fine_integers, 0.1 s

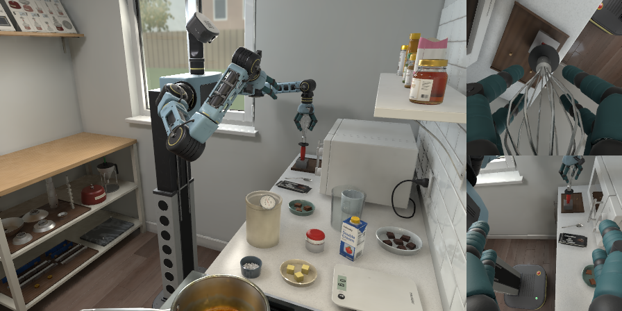R 364 -106 501, -11 87 -48, 99 6 -12, 112, tips 19 -66 131, 19 66 131, -19 66 131, -19 -66 131. L 443 446 233, -1 1 -100, -88 -47 0, 39, tips 19 26 131, 19 -29 131, -19 -27 131, -19 26 131. Base. Camera 738 -1212 650, -37 87 -33, 92 39 -1
36430,-10614,50071,-15436,-15322,-7785,11170,1858,-6584,13116,1857,6569,13122,-1857,6569,13122,-1857,-6569,13122,44330,44629,23337,-26939,16150,157,3897,1857,2624,13056,1857,-2893,13070,-1857,-2711,13083,-1857,2601,13080,0,0,0

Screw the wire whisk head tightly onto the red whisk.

36428,-10610,50078,-15428,-15326,-7798,11170,1857,-6583,13117,1857,6567,13123,-1857,6567,13123,-1857,-6567,13123,44375,44680,23362,-30630,6899,59,3469,1873,2540,13047,1857,-2543,13069,-1857,-2576,13084,-1857,2538,13083,-12,5,1
